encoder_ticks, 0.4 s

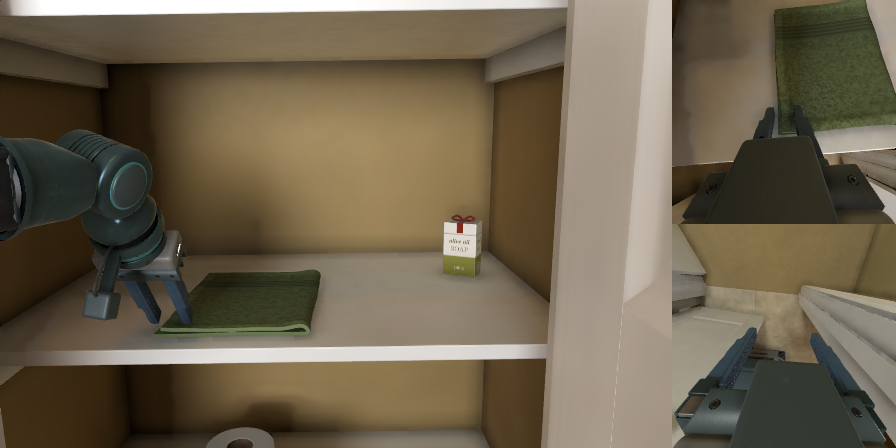R joints 0 153 189 0 -90 0, 793 -169 785, 0 0 -100, 0 -100 0, 80. L joints 68 35 35 -17 -53 27, 230 759 841, 1 64 -76, 100 -1 0, 28. Torso joints 535. Camera 432 131 1065, 0 98 -18, 100 0 -1
2048,153,189,2048,1023,2048,80,2820,35,35,1854,1444,2355,28,535

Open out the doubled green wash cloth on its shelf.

2048,153,189,2048,1023,2048,80,2813,36,36,1849,1442,2364,7,535
